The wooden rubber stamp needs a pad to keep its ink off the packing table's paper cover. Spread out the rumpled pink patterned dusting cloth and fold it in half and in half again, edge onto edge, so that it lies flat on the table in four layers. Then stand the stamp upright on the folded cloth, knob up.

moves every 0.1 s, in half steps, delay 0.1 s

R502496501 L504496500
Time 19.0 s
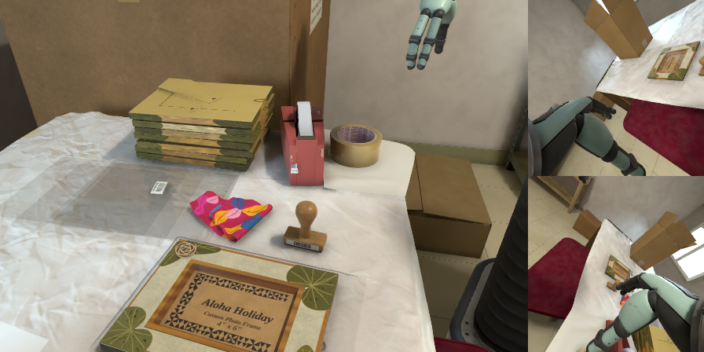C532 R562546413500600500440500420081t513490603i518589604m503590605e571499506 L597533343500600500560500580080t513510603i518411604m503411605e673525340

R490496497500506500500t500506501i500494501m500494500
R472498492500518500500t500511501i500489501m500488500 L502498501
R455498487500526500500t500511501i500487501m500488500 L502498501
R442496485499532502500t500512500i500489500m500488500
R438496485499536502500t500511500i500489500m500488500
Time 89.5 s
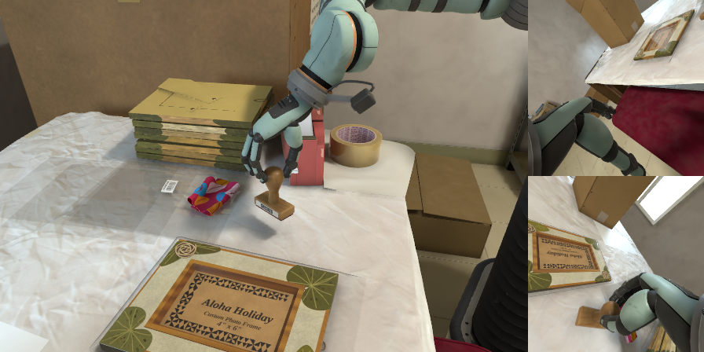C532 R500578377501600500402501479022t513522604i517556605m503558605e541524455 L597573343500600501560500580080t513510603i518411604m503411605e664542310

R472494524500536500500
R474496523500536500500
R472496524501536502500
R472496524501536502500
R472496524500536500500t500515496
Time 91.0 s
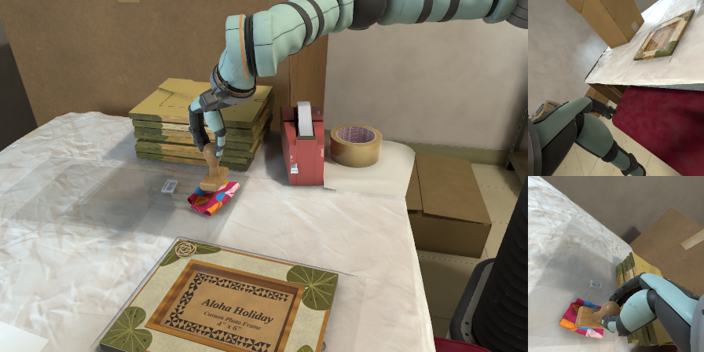C532 R474578396501600500432501574022t512522604i517556605m503558605e539529437 L597573343500600500560500580080t513510603i518411604m503411605e664542310

R491514512500510502500
R496518507
R501522502
R504526501
R504522501
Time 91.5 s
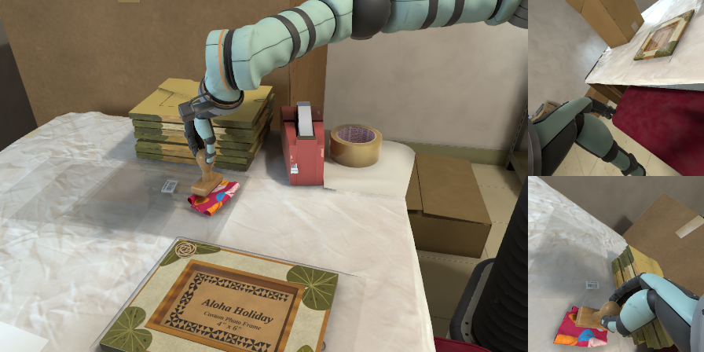C532 R471583399500600500441500581022t512522604i517556605m503558605e539532433 L597573343500600500560500580080t513510603i518411604m503411605e664542310

R504510501
hold
hold
R504500501t501508498i500495499m500497499
R504496501t500500499i500499500m500499500
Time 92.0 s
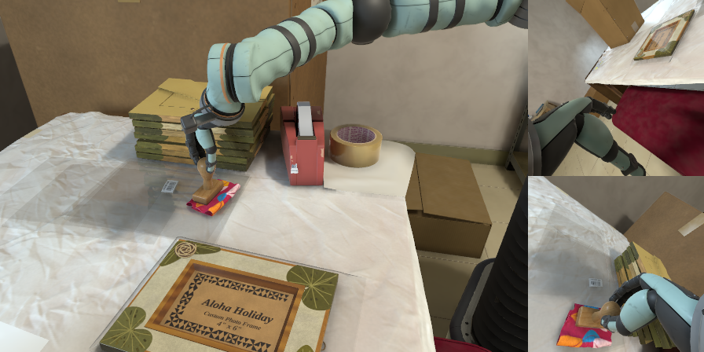C532 R471586399500600500441500580023t512522604i517556605m503558605e540533432 L597573343500600501560500580080t513510603i518411604m503411605e664542310

R504478501t500499500i500501500m500501500
R506456501t500499500i500502500m500502500
R510432500t500499500i500503500m500503500
R516420502500498500500t500498500i500503500m500503500e497462505
R527432500500488500500t500492500i500508500m500508500
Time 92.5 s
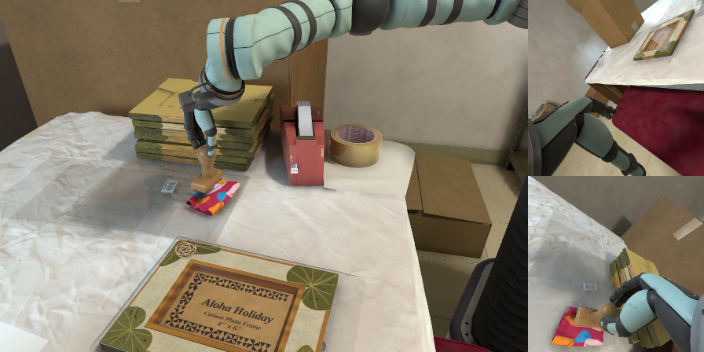C532 R472576399500600500440500580028t512519604i517559605m503560605e539530434 L597573343500600501560500580080t513510603i518411604m503411605e664542310

R537446498500476500500t500487500i500513500m500513500
R548454497500468498500t501483500i500517500m501517500
R557454495500466498500t501485500i500514500m501513500
R561454494500464500500i500509500
R561454496500464500500m500503500
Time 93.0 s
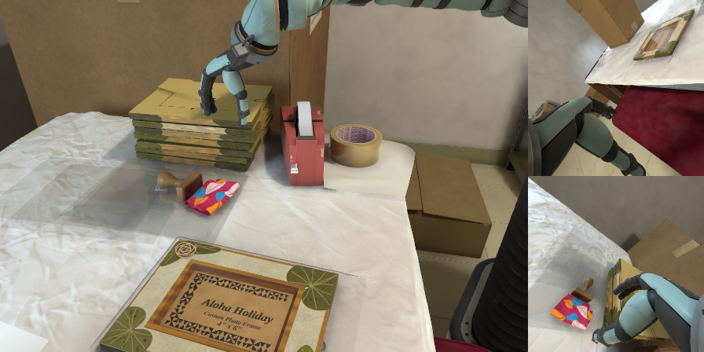C532 R485561397499600500420499560067t513500604i517579605m503579605e540519450 L597573343500600501560499580080t513510603i518411604m503411605e664542310

R552460498500470498500
R540468497500478498500
R521482497500488498500
R508492500
hold
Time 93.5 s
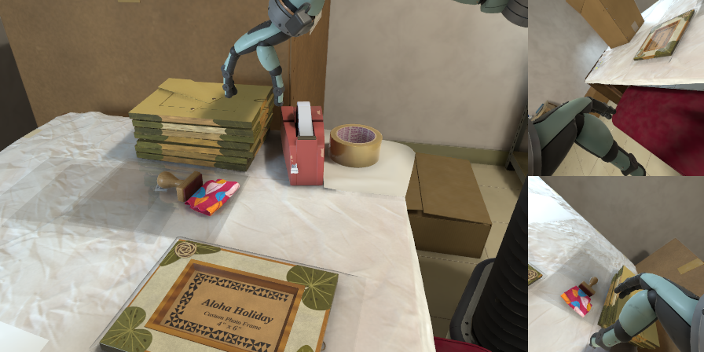C532 R493555397500600500411500545070t513498604i517581605m503580605e542514457 L597573343500600501560499580080t513510603i518411604m503411605e664542310

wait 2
Rt500499500i500501500m500495499
Rt500497500i498504500m500478493
Rt500494500i497506499m501461475
Rt500493499i496506498m502464462
hold
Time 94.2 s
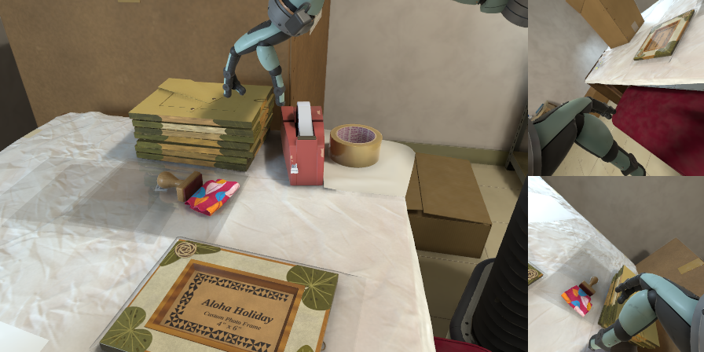C532 R493555397500600500411500545061t513493604i515586605m504548590e542514457 L597573343500600501560500580080t513510603i518411604m503411605e664542310

hold
Rm500498494
Rm500500496
hold
hold
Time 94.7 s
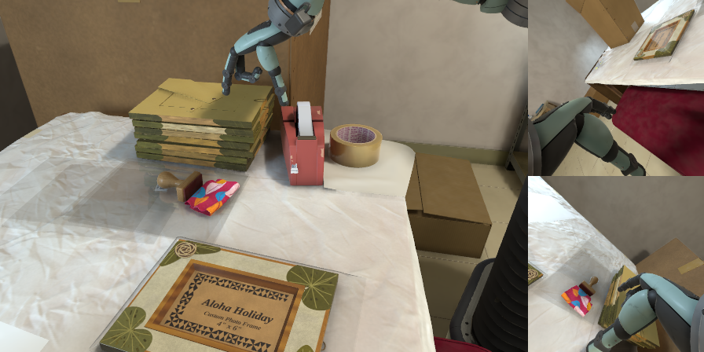C532 R493555397500600500411500545060t513490603i513589604m505537563e542514457 L597573343500600501560500580080t513510603i518411604m503411605e664542310

hold
R492506500506486499500t500507501i500492502
R479516501513474499500t500513501i500485502
R473522502515470499500t500515501i500483501
R473524502515468499500t500512500i500487500
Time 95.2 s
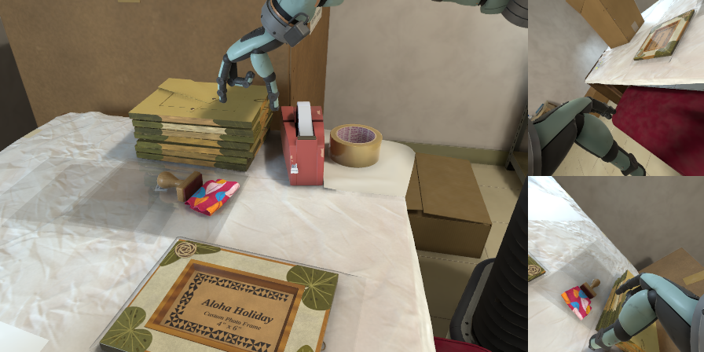C532 R490558397501600506406498534046t513499605i513578605m505537563e541516456 L597573343500600501560500580080t513510603i518411604m503411605e664542310

R473524502516466500500t500508500i499500500
R475522502516466500500t500507500i500495500m500500499
R475524502516468500500t500503500i500497500
R473524502517468498500t500503500i500496500
R473524502517466498500t500504500i500496500
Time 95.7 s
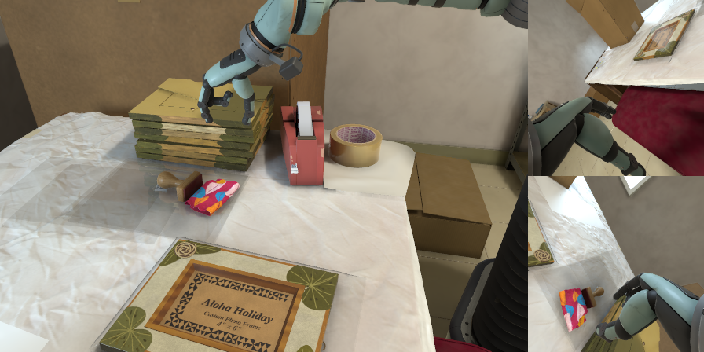C532 R481567398498597524400498499029t513510605i513568605m505537562e541521455 L597573343500600501560500580080t513510603i518411604m503411605e665542310

R475522502515466499500t501510499i501490499m500500498
R475524502515466499500t500501500i500498500m500500501
R475524502516466500500i500503500m500500501
R475524502516468500500
R474524504516468500500
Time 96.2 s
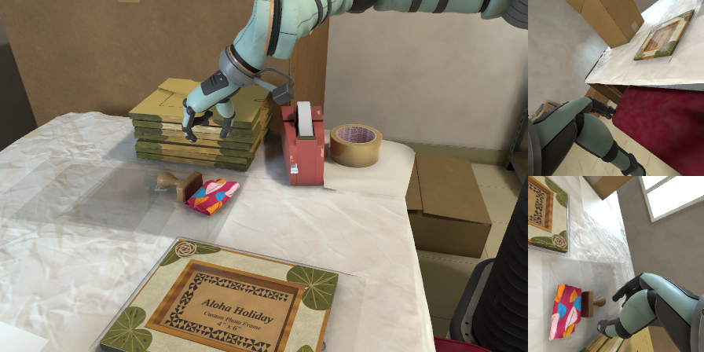C532 R473574399490593535404501471025t513514604i513565605m505537562e540525454 L597573343500600501560500580080t513510603i518411604m503411605e665542310

R474524504516466500500
R475522502516466500500t500499500
R475524502516466500500
R476524505517468498500
R476524505517468498500
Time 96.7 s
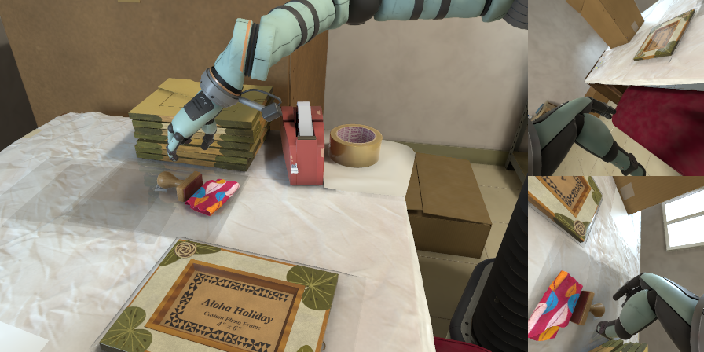C532 R465581400479587545418510443027t513512605i513567605m505537562e540529451 L597573343500600501560500580080t513510603i518411604m503411605e665542310

R475524502516466500500
R475524502516466500500
R476522505516468500500
R479520503515470499500
R483516504513474499500
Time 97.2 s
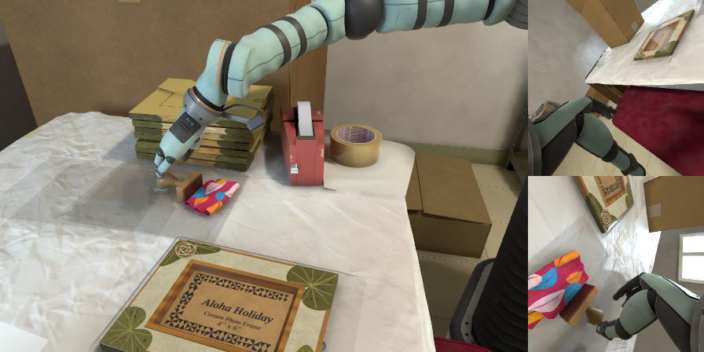C532 R456590401465579550441523422027t513512604i513567605m505537562e540535444 L597573343500600501560500580080t513510603i518411604m503411605e665542310

R491508504506484499500
R500500500502494500500
hold
hold
hold
hold
